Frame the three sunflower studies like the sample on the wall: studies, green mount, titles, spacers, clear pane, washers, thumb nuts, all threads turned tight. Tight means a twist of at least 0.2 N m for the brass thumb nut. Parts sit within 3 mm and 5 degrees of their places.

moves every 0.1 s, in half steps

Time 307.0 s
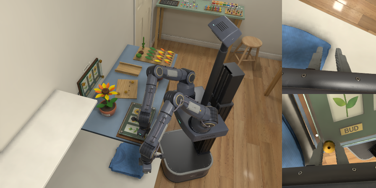C545 R513819455500600500557500582024e532722521 L515800387500600500500500400028e553709448

R502498502500610500500e520486484
R502498502500608500500
R502496502500610500500
R502496502500602500500
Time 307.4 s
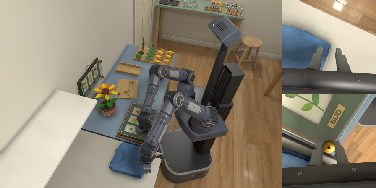C545 R513819455500600500599500517024e537718518 L515800387500600500499500400028e553709448

R502496502500564500500
hold
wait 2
R500496502500500500511
hold
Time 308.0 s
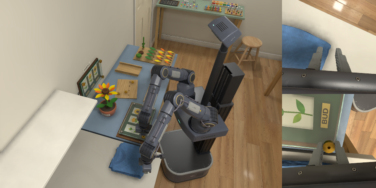C545 R513819455500600500599500489024e539717516 L515800387500600500499500400028e553709448

hold
hold
hold
hold
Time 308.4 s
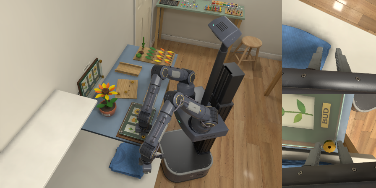C545 R513818455500600500599500489035e539717516 L515800387500600500500500400028e553709448

R501490506500498500500
R501470512500492500500
R491462537500472500500
R481472572500444500500
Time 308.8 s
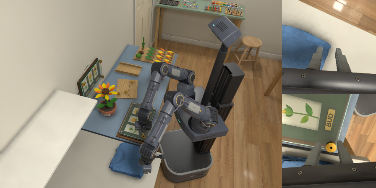C545 R512814458500600500600500498035e539714520 L515800387500600500499500400028e553709448

R472488597500424500500
R469496607500416500500
R468500611500412500500e470492597
R470502613500410500500e471498601
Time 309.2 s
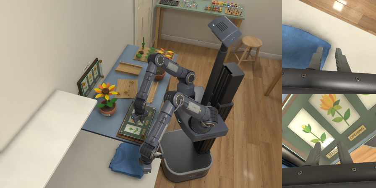C545 R505813482500600500580500560035e533710538 L515800387500600500500500400028e553709448

R470500611500412500500
R468500609500412500500
R468500611500412500500
R468502611500412500500
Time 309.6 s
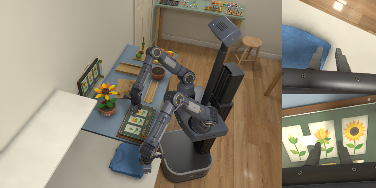C545 R499813502500600499537500593035e531710559 L515800387500600500500500400028e553709448

R468502611502412500500e499514591
R470502609502410500500e503518589
R471500607500412500500
R468500609500412500500
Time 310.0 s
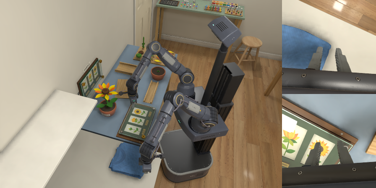C545 R491813528500600500466500594035e532712578 L515800387500600500500500400028e553709448

R468500609500412500500
R471502607502412500500
R469502607502412500500e518524569
R468502609500410500500e518528569
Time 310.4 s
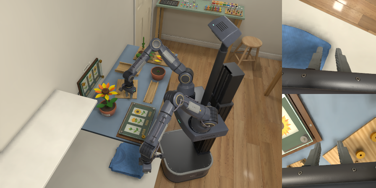C545 R485814548500600500421500562035e536716593 L515800387500600500500500400028e553709448

R471502607500412500500e519528561
R471504607500412500500e517530555
R474508594500424502500e512532546
R479512570500442502500e506530533
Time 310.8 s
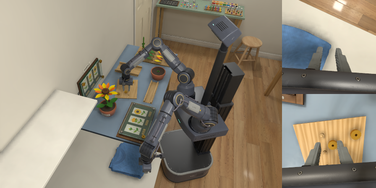C545 R478816572500600499400500502035e540722605 L515800387500600500500500400028e553709448

R489510541502462500500
R496506516
R500500504
R502498500500500502500
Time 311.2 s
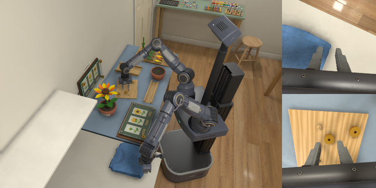C545 R477817575500600500400500490035e540724607 L515800387500600500500500400028e553709448

hold
hold
R502522498
R502544498
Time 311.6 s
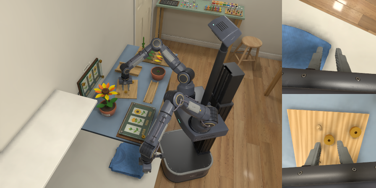C545 R477820575500600500400500490035e540725608 L515800387500600500500500400028e553709448

R502548498
R500532500
R500518500
hold
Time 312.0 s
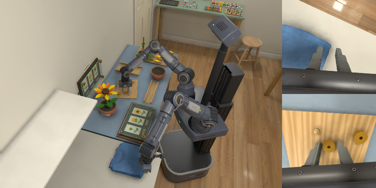C545 R477826575500600500400500490035e537729607 L515800387500600500499500400028e553709448

hold
R502498498500500500465
hold
hold
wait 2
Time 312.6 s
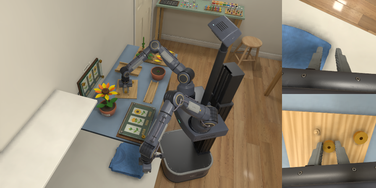C545 R477826575500600500400500490026e537729607 L515800387500600500500500400028e553709448

R502498500
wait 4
R502498498
hold
hold
R502496498
hold
R502494498
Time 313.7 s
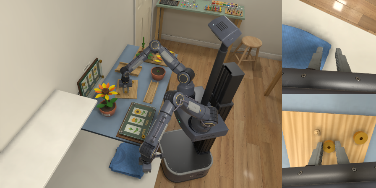C545 R477826575500600500400500490026e537729607 L515800387500600500500500400028e553709448

R502480500
R504460499
R515440490500492500500
R527432477500482500500e526462501
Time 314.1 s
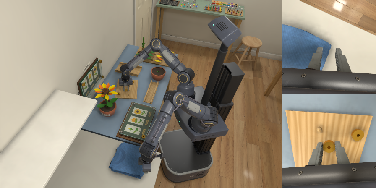C545 R478819574500600500401500488026e540724607 L515800387500600500500500400028e553709448

R550448458500466500500e526466501
R568470442500450500500e524470501
R567488434500434500500e509484495
R553492430500424498500e495496491
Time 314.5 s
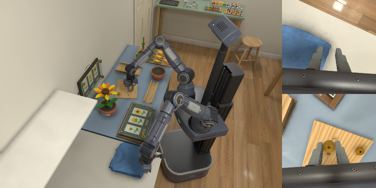C545 R490812563499600500410500456026e545718607 L515800387500600500500500400028e553709448

R537494430500420498500e483508488
R522496434500420500500e475516487
R514496437498416500500
R509496441498418500500
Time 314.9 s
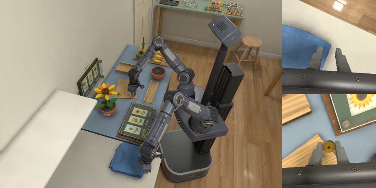C545 R495811550500600500450500413026e541720604 L515800387500600500500500400028e553709448

R507494442500422500500
R507494446500428500500
R505496458500446500500
R505496472500462500500e483518492
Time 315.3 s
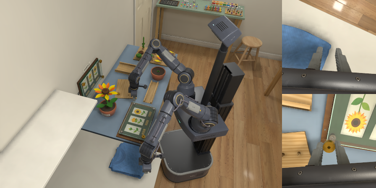C545 R496810539500600500499500400026e535723600 L515800387500600500499500400028e553709448

R504498486500480502500e490514497
Re496506500
hold
R502498500
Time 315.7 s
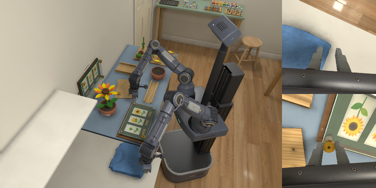C545 R496810537500600500508500400026e534725600 L515800387500600500500500400028e553709448

R502500500
R500510500
R500520498
R500526498
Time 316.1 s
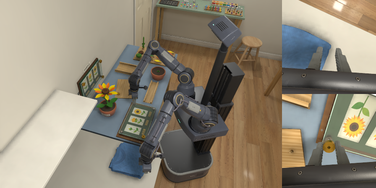C545 R496813537500600500508500400026e533726600 L515800387500600500500500400028e553709448

R502526500
R502522500
R502516500
R502510500
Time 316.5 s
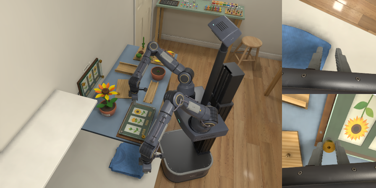C545 R496818537500600500508500400026e532728599 L515800387500600500500500400028e553709448

R502506500
R502504500
hold
hold
R502500500500542500500 L501502524500508502508
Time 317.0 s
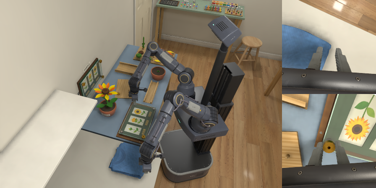C545 R496819537500600500508500400026e532729599 L515800387500600500500500400028e553709448

R502500500500586500500e499490490 L500506550500518502500e506490535
R502500500500606500500 L500510581500530500500
R502500500500606500500 L498512597500538500500
R502500500500610500500 L498514611500542500500
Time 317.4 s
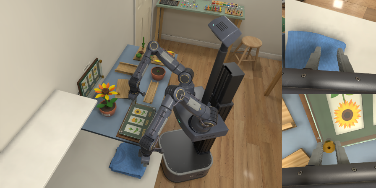C545 R496819537500600500443500418026e532725597 L514802402499600500480500402036e555705457

R502500500500608500500e501484488 L498514611500540500500
R502500500500608500500 L498516613500542500500
R502500500500608500500 L498516611500542500500
R502500500500606500500 L498516611500542498500
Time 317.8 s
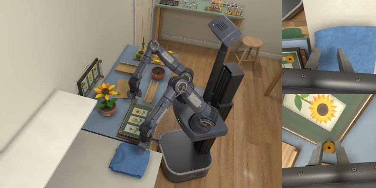C545 R496819537500600500404500472026e533720593 L514805422499600499455499411036e560701469

R502500500500608500500e502482482 L498514613500542498500
R502500500500606500500 L499514607502540500500
R502500500500608500500 L500514601502538500500
R502500500500608500500e502482480 L499510576500528500500
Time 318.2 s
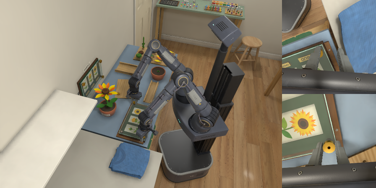C545 R496819537500600500416500555026e534716589 L513809448500600500428500430036e565699479

R502500500500610500500 L499508556500520500500
R502500500500608500500 L501504528502510500500
R502500500500606500500e503484478 L503500508502504500500
R502500500500606500500
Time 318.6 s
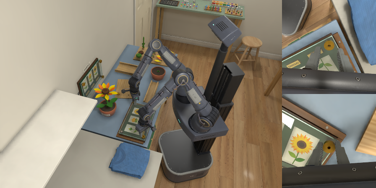C545 R496819537500600500470500596026e535712585 L513810455500600500422500438036e566699482

R502498500500608500500
R502498500500610500500e503484474
R502498500500608500500
R502498500500606500500
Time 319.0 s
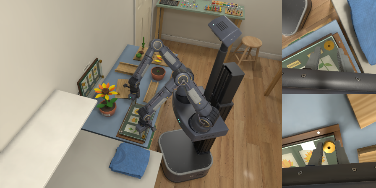C545 R496819537500600500555500583026e536708579 L513810455500600500422500438036e566699482

R502498500500606500500
R502498500500608500500e503488474
R502498500500610500500
R502498500500606500500
